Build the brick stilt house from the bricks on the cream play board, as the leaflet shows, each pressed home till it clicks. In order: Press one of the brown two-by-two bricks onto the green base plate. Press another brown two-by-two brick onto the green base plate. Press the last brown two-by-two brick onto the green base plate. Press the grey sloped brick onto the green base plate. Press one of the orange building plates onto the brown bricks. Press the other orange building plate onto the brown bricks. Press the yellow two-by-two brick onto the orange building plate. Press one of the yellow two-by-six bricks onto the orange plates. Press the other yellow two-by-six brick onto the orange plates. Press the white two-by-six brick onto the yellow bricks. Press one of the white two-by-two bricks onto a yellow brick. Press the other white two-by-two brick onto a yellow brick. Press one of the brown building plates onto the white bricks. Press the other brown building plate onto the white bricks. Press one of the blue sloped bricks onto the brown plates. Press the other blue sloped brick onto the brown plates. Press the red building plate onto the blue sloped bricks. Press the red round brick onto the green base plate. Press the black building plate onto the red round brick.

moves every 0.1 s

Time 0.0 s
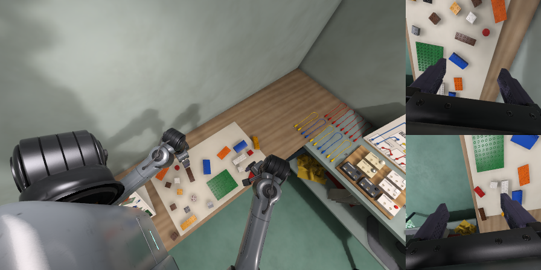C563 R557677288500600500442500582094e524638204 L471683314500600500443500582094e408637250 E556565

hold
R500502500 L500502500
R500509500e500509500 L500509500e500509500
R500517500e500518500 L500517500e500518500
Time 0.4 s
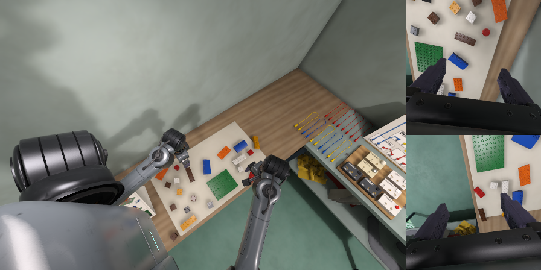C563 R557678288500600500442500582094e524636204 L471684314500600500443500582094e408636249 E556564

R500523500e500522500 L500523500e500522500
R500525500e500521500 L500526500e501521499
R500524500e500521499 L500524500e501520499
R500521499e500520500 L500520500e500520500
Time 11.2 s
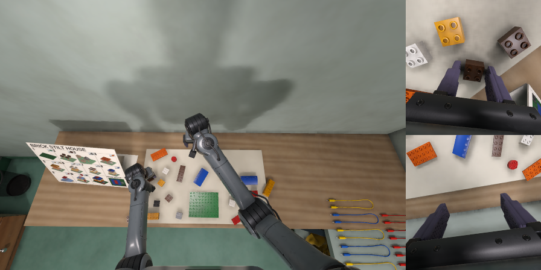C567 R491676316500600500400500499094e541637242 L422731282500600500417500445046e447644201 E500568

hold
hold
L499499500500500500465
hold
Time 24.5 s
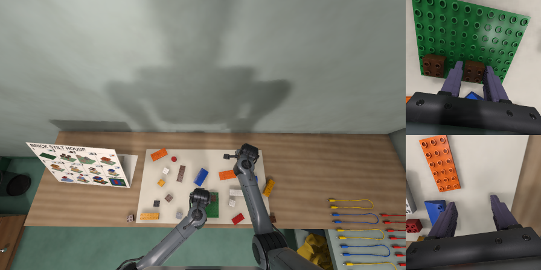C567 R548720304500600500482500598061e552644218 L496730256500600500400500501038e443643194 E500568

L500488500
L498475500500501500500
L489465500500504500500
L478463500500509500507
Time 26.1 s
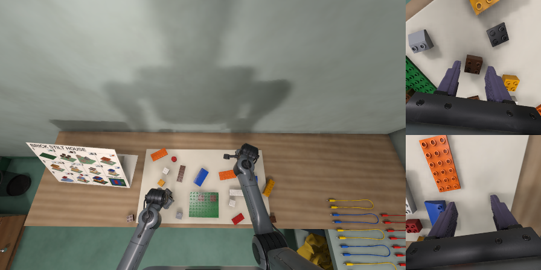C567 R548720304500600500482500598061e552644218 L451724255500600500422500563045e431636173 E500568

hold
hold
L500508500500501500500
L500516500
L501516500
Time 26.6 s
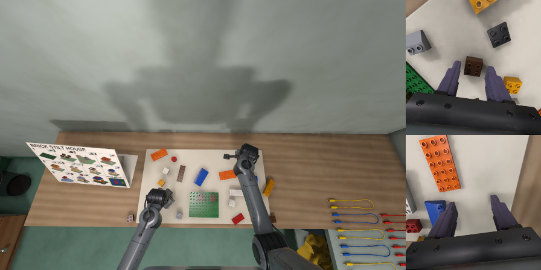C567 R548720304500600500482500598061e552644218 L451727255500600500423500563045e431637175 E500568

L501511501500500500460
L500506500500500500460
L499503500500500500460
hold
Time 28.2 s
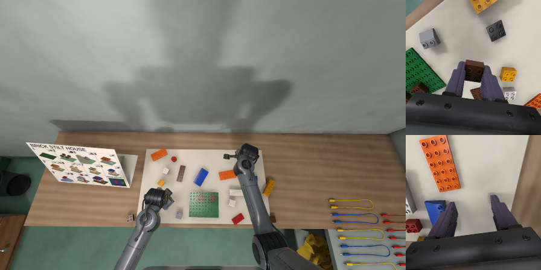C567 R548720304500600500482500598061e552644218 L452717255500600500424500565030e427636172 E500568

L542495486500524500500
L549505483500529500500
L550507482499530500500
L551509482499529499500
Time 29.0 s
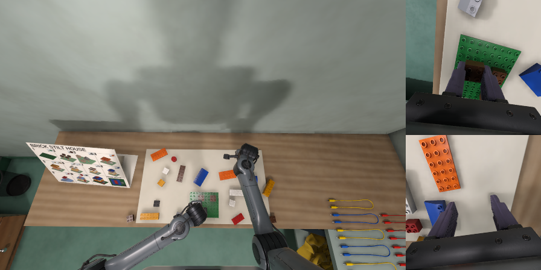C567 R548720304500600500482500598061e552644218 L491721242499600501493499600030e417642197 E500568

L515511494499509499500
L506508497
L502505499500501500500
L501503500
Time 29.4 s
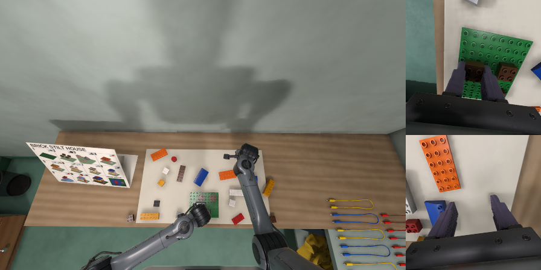C567 R548720304500600500482500598061e552644218 L496725240500600500502500600030e420642199 E500568

hold
hold
hold
L499504501
L499508501
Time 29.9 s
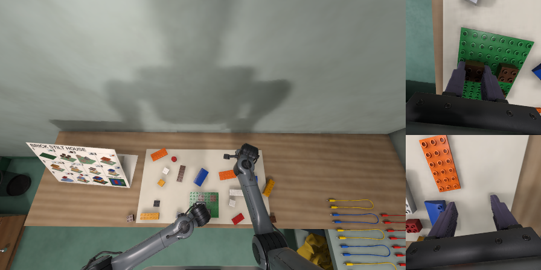C567 R548720304500600500482500598061e552644218 L495726240500600500502500600030e420643199 E500568

L499508500
L500507500
L500509500
L499511500
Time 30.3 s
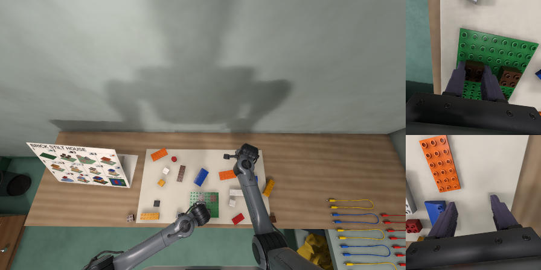C567 R548720304500600500482500598061e552644218 L495729240500600500501500600031e421643199 E500568

L499509500
L499509500
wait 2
L500505500
L500502500500500500510
L500501500500500500508
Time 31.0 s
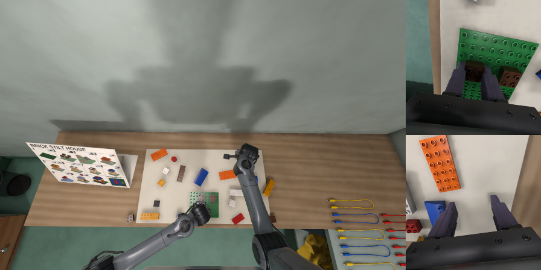C567 R548720304500600500482500598061e552644218 L495729240500600500501500600030e421643199 E500568

hold
hold
hold
hold
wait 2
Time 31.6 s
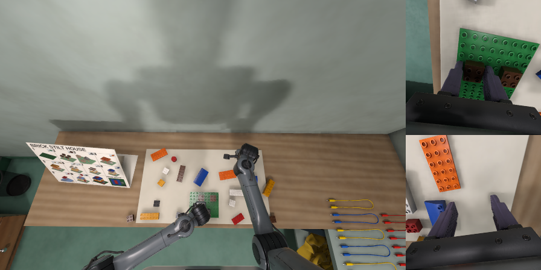C567 R548720304500600500482500598061e552644218 L495730240500600500501500600038e421643199 E500568

L500488500
L499475500
L493464499
L484457498500499500507
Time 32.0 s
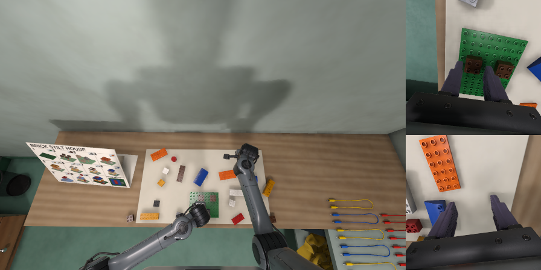C567 R548720304500600500482500598061e552644218 L495722240500600500502500600038e417642198 E500568

L468460496500497500500
L453470496500495500500
L443482494500494500500
L440492494500494500500
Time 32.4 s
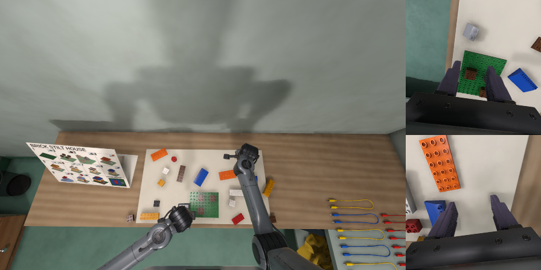C567 R548720304500600500482500598061e552644218 L476706238501600500495500600045e404634184 E500568

L440500494500494500500
L440505495501494500500
L439510495501495501500e542476441
L437513495501495501500e563483452
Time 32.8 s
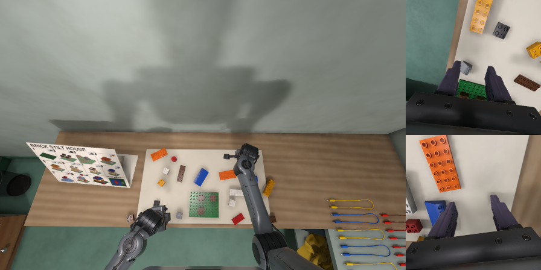C567 R548720304500600500482500598061e552644218 L449707236501600500487500599045e414623157 E500568

L438516494500494501500e569493474
L437518493500494501500e560504497
L439520493500494500500
L442521492500494500500
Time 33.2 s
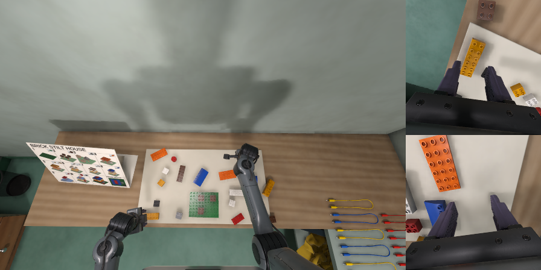C567 R548720304500600500482500598061e552644218 L422715233501600501478500598045e442624154 E500568

L449521493500495500500
L457520495500496501500
L470516497500497501500
L483512498500498500500
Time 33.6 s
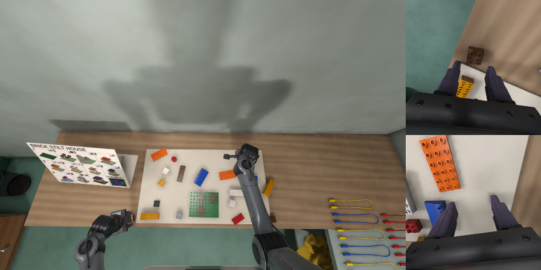C567 R548720304500600500482500598061e552644218 L404723230501600501472499596045e440630162 E500568

L493507499
hold
hold
hold
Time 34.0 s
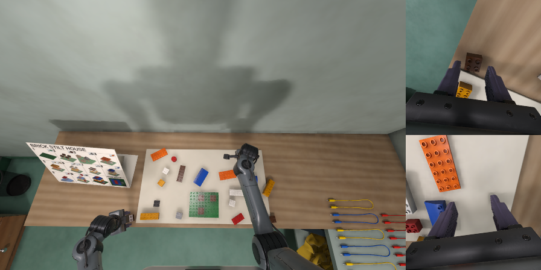C567 R548720304500600500482500598061e552644218 L402725230501600501471499596045e439631163 E500568

L500511500500500501500
L499520500499500501500
L499518499499501501500
L500511500500501501460
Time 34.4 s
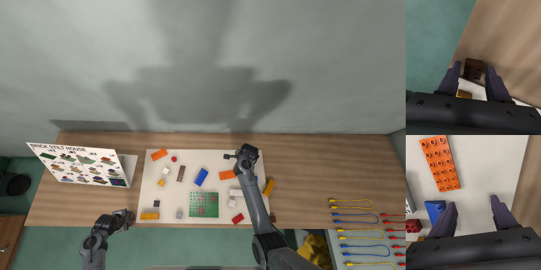C567 R548720304500600500482500598061e552644218 L402731230500600500472500596045e435631163 E500568

L500506499500500500460
L500503500500500500460
hold
L500500500500500500464
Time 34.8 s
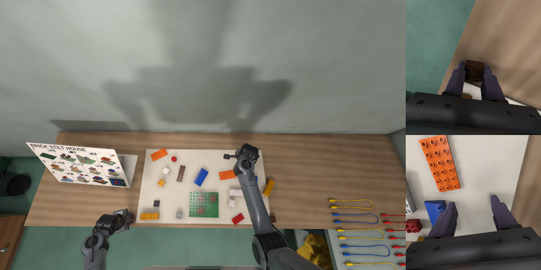C567 R548720304500600500482500598061e552644218 L402733230500600500472500596031e434631163 E500568

hold
hold
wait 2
L500488500e509499498
L501475501
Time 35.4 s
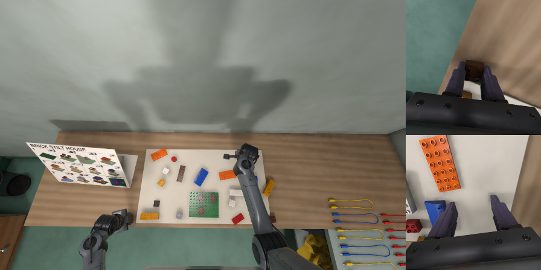C567 R548720304500600500482500598061e552644218 L402729230500600500472500596030e435631163 E500568

L503463501
L508456501500501500500
L528467501500503500500
L549484503499504500500
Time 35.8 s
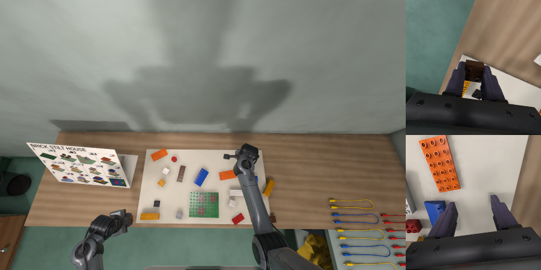C567 R548720304500600500482500598061e552644218 L411714231499600500474500597030e445629160 E500568

R501500499 L560494505499505500500
L562498506500505500500
L563500505501505499500
L564502505501505499500
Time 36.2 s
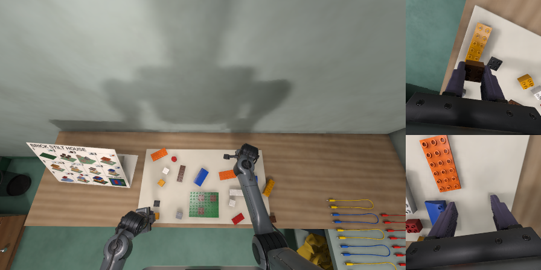C567 R548720304500600500482500598061e552644218 L438713234500600500482500598030e426621152 E500568

L564504505500505499500
L563505504500505499500
L563505504500505499500
L562506504500505500500
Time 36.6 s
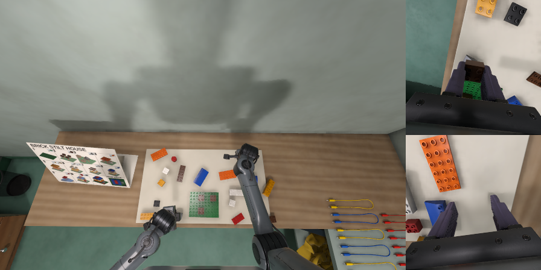C567 R548720304500600500482500598061e552644218 L465716236499600500489500599030e406629172 E500568

L563507505500505500500
L563507506500505499500
L564508505499505499500
L561509504499505499500
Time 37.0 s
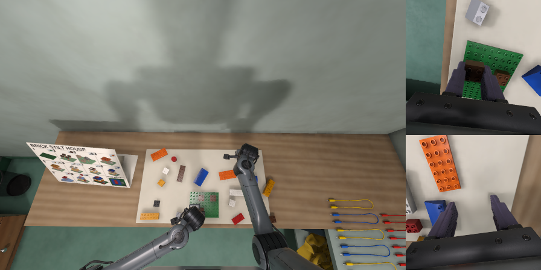C567 R548720304500600500482500598061e552644218 L492720238499600500497500600030e415640194 E500568

L555509505500504499500
L546509504500503499500
L532509502500503500500e532505508
L519509501500502500500e521502503
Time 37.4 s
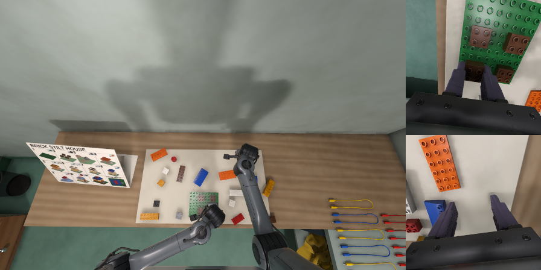C567 R548720304500600500482500598061e552644218 L510724240500600500501500600030e432644202 E500568

L509507501
L502504501
hold
L500501499
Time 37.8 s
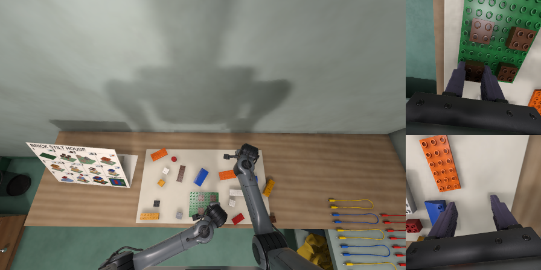C567 R548720304500600500482500598061e552644218 L512725240500600500502500600030e435645202 E500568

hold
hold
L499504501
L499508501
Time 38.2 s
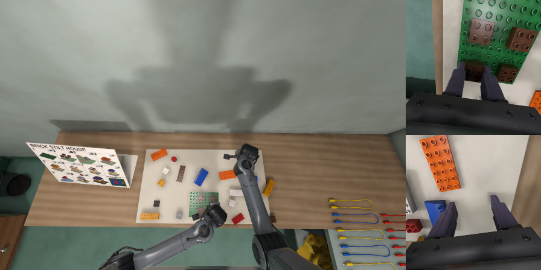C567 R548720304500600500482500598061e552644218 L511727240500600500502500600030e435645202 E500568

L500508500
L500507500
L500508500
L500511500
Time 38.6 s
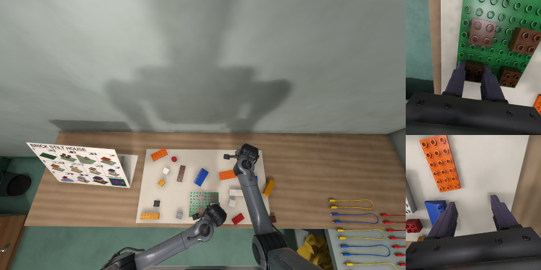C567 R548720304500600500482500598061e552644218 L511729240500600500502500600030e436645202 E500568

L500510500
hold
hold
L500505500
L500502500500500500510
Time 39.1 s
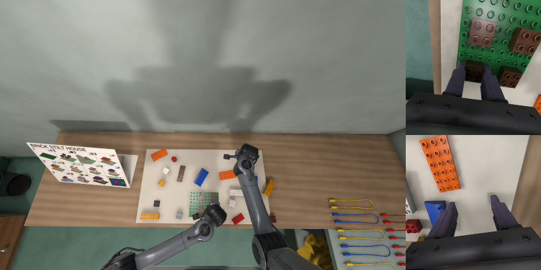C567 R548720304500600500482500598061e552644218 L511729240500600500501500600030e437645202 E500568

L500501500500500500508
hold
hold
hold
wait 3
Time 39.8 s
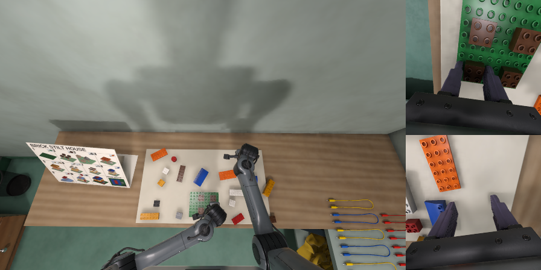C567 R548720304500600500482500598061e552644218 L511730240500600500501500600038e436645202 E500568

L500490500
L500481500500500500475
L500486500
hold
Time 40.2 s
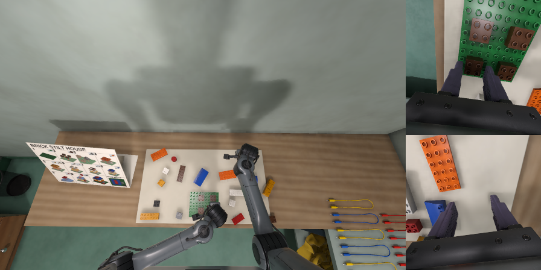C567 R548720304500600500482500598061e552644218 L512724240500600500502500600038e434645202 E500568

hold
L500500500
hold
hold
hold
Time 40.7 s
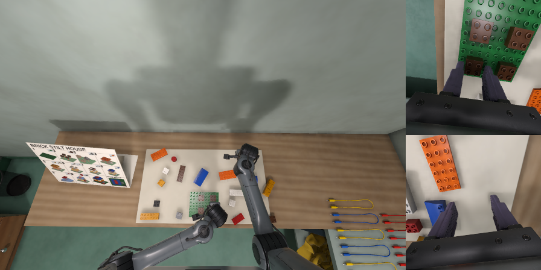C567 R548720304500600500482500598061e552644218 L511724240500600500501500600028e434645202 E500568

hold
hold
hold
L501501500
L502503500
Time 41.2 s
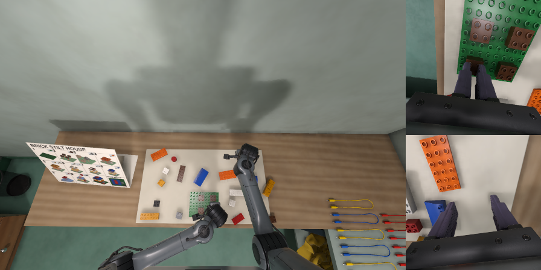C567 R548720304500600500482500598061e552644218 L512724240500600500501500600013e435645202 E500568

L502505500
L501506500
L500507500
L500509500
L500510500
hold
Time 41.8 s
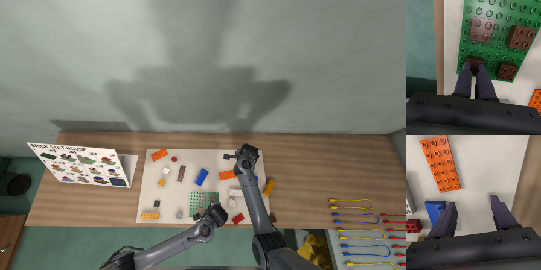C567 R548720304500600500482500598061e552644218 L512725240500600500501500600013e436645202 E500568

hold
L500505500
L500498500
L498489500500498500500
L494480499500495500500
